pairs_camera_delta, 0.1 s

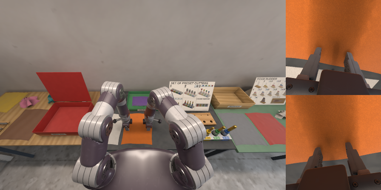R 47 278 842, 0 66 75, -1 -75 66, 51. L -133 278 842, 0 67 74, 0 74 -67, 51. Base. Head 0 48. Camera 838, 0 -67 -74

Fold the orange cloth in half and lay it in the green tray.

R: position x=+0 y=+3 z=+3 | L: position x=+0 y=+2 z=+3 | base forward=+0 left=+0 turn_left=+0.0
